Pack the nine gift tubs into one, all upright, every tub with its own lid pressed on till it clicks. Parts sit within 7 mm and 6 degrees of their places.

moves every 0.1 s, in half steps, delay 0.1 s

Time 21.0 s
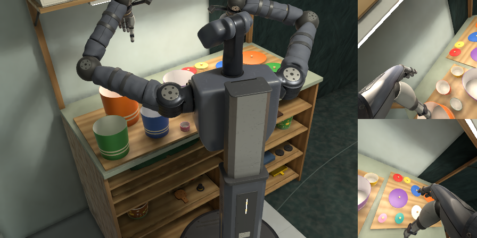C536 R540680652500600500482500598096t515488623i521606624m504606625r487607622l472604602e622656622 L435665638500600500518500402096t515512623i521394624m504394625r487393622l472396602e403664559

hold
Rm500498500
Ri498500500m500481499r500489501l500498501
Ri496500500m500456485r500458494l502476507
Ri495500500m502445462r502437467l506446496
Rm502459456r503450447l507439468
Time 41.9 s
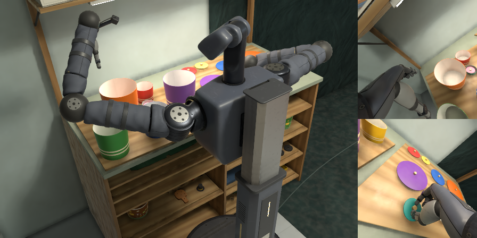C536 R555758662500600501462499593005t515532624i516561625m507544574r490540566l479539559e639688616 L403665579500600500555500416096t515512623i521394624m504394625r487393622l472396602e405664494

Rt500503500i501496500
Rt500501500i500499500
R500496500t500505499i500495498m500500498r500500498l500500499
R500484500t501506498i501493497m500500497r500500497l500500497
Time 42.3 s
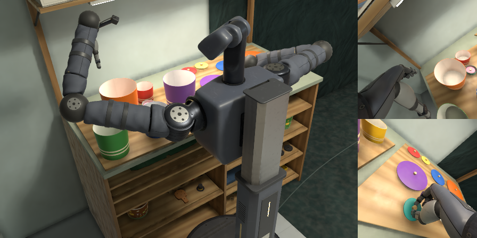C536 R555757662500600501462499592004t515533624i516559626m507544574r490540566l479539559e639688616 L403665579500600500555500416096t515512623i521394624m504394625r487393622l472396602e405664494

R500468500t501508498i501492498m500500497
R500446500i501493498m500500497r500500497l501500497
R499426498m500500497r500500497
R501412497m500500497l500501498
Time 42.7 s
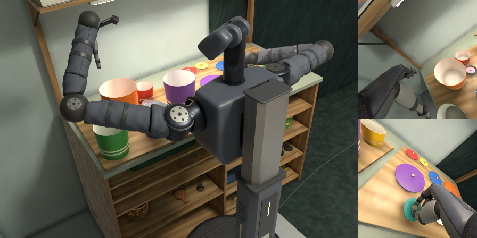C536 R555748662500600501462499593002t515533624i516558625m507544570r490540562l479539556e641686614 L403665579500600500555500416096t515512623i521394624m504394625r487393622l472396602e405664494

R500402500m500500497r500500497l500500498
R500400500
R499402498m500500497r499501498l500501498
R500406500
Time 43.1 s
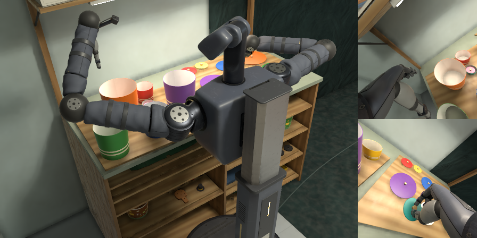C536 R555727662500600501462499593002t515533624i516557625m507544567r491540559l479539554e642684613 L403665579500600500555500416096t515512623i521394624m504394625r487393622l472396602e405664494

R500414500e490480511 Le500502500
R500436500m500500499r500501499
R498456501
R500478500
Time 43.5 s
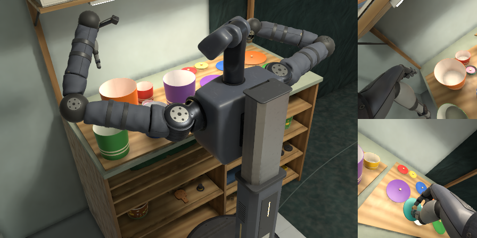C536 R555710662500600501462499592003t515533624i516557625m507544565r490541558l479541553e640681615 L403665579500600500555500416096t515512623i521394624m504394625r487393622l472396602e405664495

hold
R500500500
hold
hold
B500500506
